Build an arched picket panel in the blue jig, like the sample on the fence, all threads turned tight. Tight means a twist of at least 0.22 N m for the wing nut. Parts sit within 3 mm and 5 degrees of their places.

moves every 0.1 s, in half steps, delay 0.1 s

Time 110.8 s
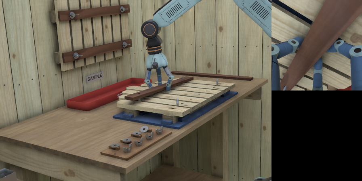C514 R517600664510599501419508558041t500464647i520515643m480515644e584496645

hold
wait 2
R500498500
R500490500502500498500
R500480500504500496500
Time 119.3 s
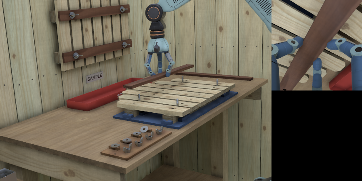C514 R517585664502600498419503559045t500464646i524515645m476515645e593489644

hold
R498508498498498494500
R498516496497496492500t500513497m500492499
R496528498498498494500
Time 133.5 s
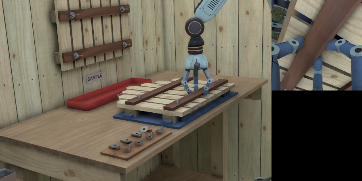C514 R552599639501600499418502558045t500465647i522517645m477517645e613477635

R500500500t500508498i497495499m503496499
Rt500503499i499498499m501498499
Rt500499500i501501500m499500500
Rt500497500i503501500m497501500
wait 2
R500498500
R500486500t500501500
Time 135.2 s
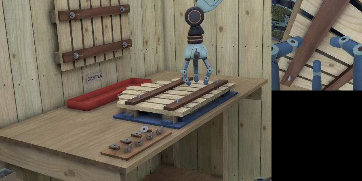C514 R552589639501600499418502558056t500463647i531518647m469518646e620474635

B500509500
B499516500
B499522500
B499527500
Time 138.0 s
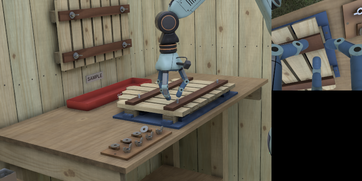C514 R521589589502600501404502472035t500475645i523513645m479512645e591479597

R457502455498418502500t500498501i502501501m498501501
R459500455498418502500i504502502
R459500457498418500500m493504503
R457500455498418500500
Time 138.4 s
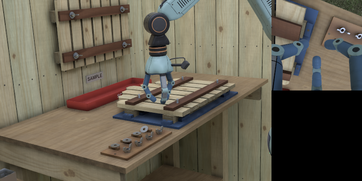C514 R511589579501600501439501421036t500473646i523513646m478513646e583483594

R457502455498420502500
R457506457498418502500
R459510457498418500500
R457518455498418500500
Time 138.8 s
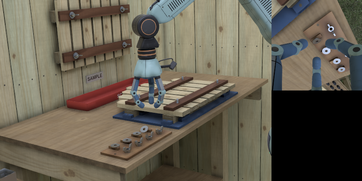C514 R501590569501600500498500400038t500473646i523513646m477513646e575488589

R459530457498424500500
R463544463498442502500
R472554468500466502500
R483552481500484502500
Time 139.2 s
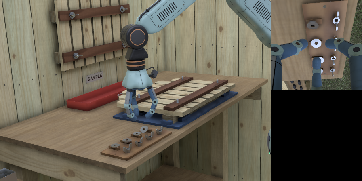C514 R493599560500600500540500408038t500473646i523513646m477513646e565496584

R491542493
R498522498
hold
hold
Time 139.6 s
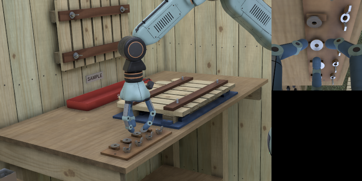C514 R492605559500600500542500409038t500473646i523513646m477513646e563499583

hold
R500512500
R500522500
R498524500
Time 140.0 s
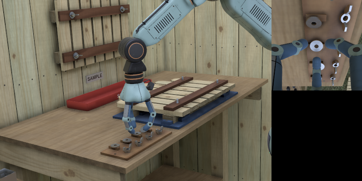C514 R492607559500600500542500409038t500473646i523513646m477513646e562499583

R500520502t500504500i496498500m504498500
R500512502
R500504500t500505500i496498500m504498500
Rt500504500i496498500m504498500
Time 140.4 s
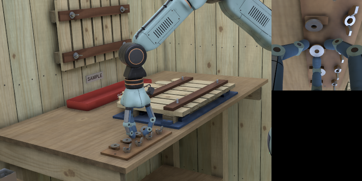C514 R492610559500600500542500409030t500477646i520512646m480512647e561501583

Rt500504500i496498500m504498500
Rt500504500i496498500m504497500
Rt500505500i496497500m504497500
Rt500502499i497498498m503498498
R500502500t500505497i493496496m507496496
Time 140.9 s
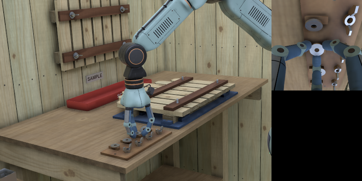C514 R492610559500600500542500409024t500481647i517510647m483510647e561501583

hold
R500498500
R500480500
R500458502
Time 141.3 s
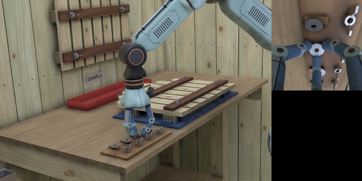C514 R492609559500600500542500409022t500481646i517510646m483509646e561500583

R505438516500502498500
R513424533500504498500
R523430564500508500500
R535444594500510500500
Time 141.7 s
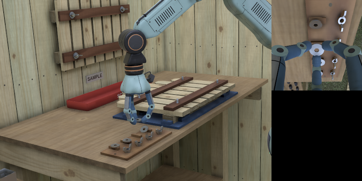C514 R494595565500600500540500408022t500481646i517510646m483509646e569492588

R541468613500512500500
R543488621500512500500
R543498619500512498500
R543500621502512498500
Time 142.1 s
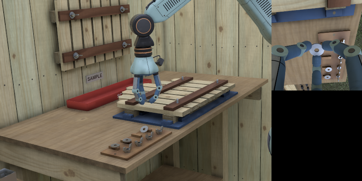C514 R503590590500600499532499405022t500481646i517510646m483509646e579485598

R543500621502514500500
R545500621502514500500
R545500623502512498500
R543500621502512498500
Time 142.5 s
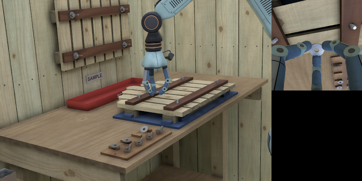C514 R513590617500600499522499402022t500481646i517510646m483509646e586482606

R543500621502512500500
R545500619502512500500
R545500621502514500500
R543500621502514500500
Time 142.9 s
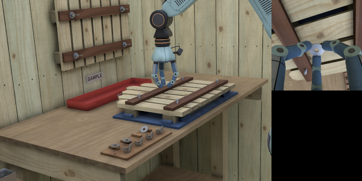C514 R522590643500600499513499401022t500481646i517510646m483509646e589482613

R543500623502512500500
R543500621502512498500
R543500619502512498500
R543502619502512500500i494495497m506498497
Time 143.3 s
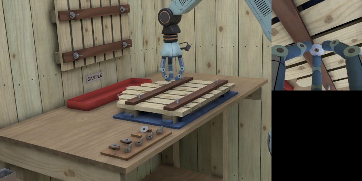C514 R532589670500600499503499400022t500481646i517510646m483509646e589486623

R538502607500512500500
R533502592502510500500
R525510564502506500500
R515518537502504500500
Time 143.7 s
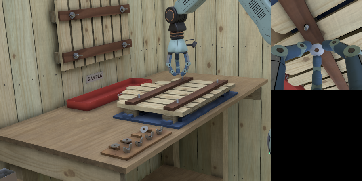C514 R540590692500600499495499400022t500481646i517509646m484510646e588491632

R505514518
hold
hold
hold
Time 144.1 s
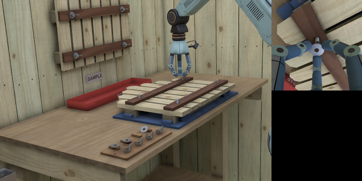C514 R541592696500600500494500400022t500481646i517509646m484510646e588492634

R502500500
R506502502i493497497m505496498
R510504503
R510506503
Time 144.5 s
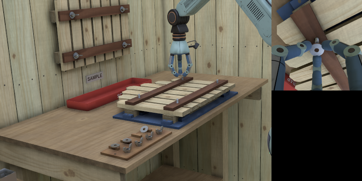C514 R542593696500600500494500400023t500481646i517509646m483510646e588492634

R508506503
R504506502
R502506500
R500508500
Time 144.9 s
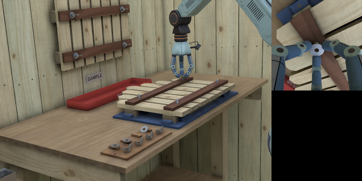C514 R543594696500600500494500400023t500481646i517510646m483509646e588492635

R500508500
R500508500
R500510500
R500510500
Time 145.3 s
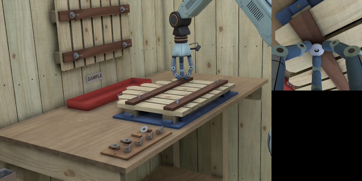C514 R543596696500600500494500400023t500481646i517510646m483509646e588493635

hold
hold
Rt500504499i495496498m505498499
Rt500501499i498499499m502499499
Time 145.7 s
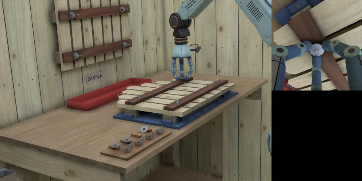C514 R543597696500600500494500400023t500481646i517510646m483509646e588493635

Rt500499500i501500500m499500500
R500502500t500497500i502502500m497502500
Rt500497500i503502500m497502500
hold
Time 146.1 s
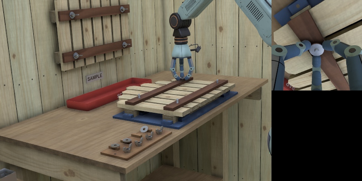C514 R543597696500600500494500400027t500478646i518511646m481510646e588493635

hold
hold
R500498500m498501500
R500486500t500499500
R498474498t500498500i501501500m498501500
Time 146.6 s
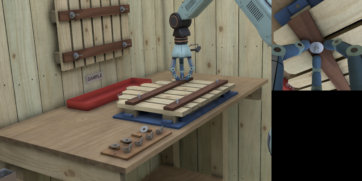C514 R543595696500600500494500400031t500477646i520512646m479511646e588492635

R490468477500502500500i502501500
R480470451500506500500
R468482422500508500500m499501500
R461494401500510500500
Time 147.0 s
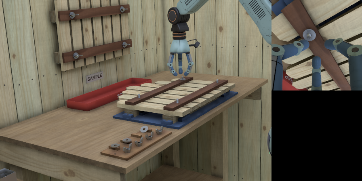C514 R539590686500600500490500401034t500475646i522513646m478512646e589488628

R456498389500512500500
R453500385498512500500
R453500385498512500500t500499500
R453500385498512500500
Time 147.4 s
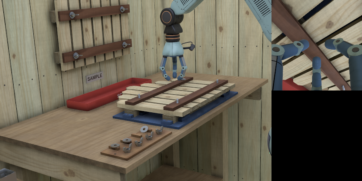C514 R529590661500600500481500402035t500475646i522513646m478513646e589483617

R453500385498512500500
R453500385498512500500
R453500385498512500500
R455500387498512500500
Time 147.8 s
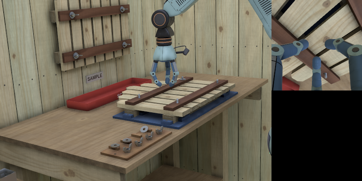C514 R520590636500600500472500404035t500474646i522513646m478513646e588482610

R453500385498512500500
R453500387500512500500
R453502385500512500500
R453502385498512500500
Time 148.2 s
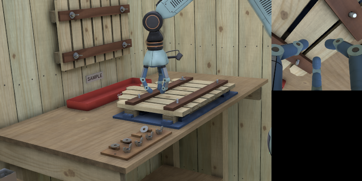C514 R510590611500600501463501407035t500474646i522513646m478513646e583483603

R453500385498512500500
R453500387498512500500
R453500387498512502500
R455502387498510502500
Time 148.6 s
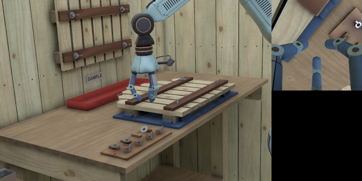C514 R500590585500600501454501411035t500474646i522513646m478513646e575488595

R455502385498512500500
R453502387498512500500
R456512389500510500500
R458526395500510500500
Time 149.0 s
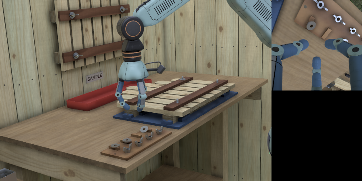C514 R490591560501600501447501415035t500474646i522513646m478513646e565496584

R466544414498510502500
R475558440498508502500
R488556469
R495544486
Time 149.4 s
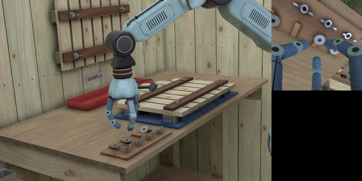C514 R484602545501600501442501418035t500474646i522513646m478513646e558506575

R500526496
R500510500
hold
hold
R500510502
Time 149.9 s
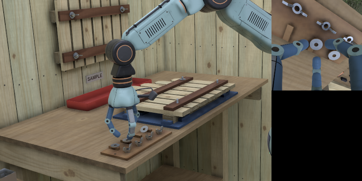C514 R484605545500600500442500418035t500474646i522513646m478513646e557507575

R500520502
R500522500
R500518500t500503500i496498500m503498500
R500512500
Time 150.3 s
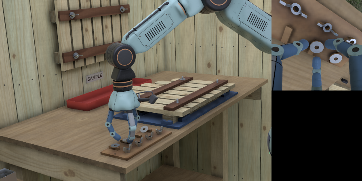C514 R484609545500600500442500418035t500474646i522513646m478513646e555509575

R500506500t500503500i496498500
Rt500503501i496497500m503498501
Rt500503501i496497500m503498501
Rt500504500i496497500m504498500
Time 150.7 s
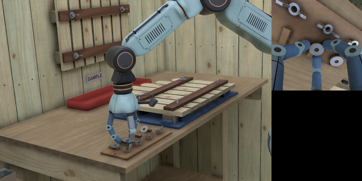C514 R484610545500600500442500418026t500478647i517510647m481511647e555509575

Rt500501500i500500499m505497500
Rt500502499i497498499m503499499
R500498500t500506498i493496497m507496497
R500480500t500505498i494496497m505497497
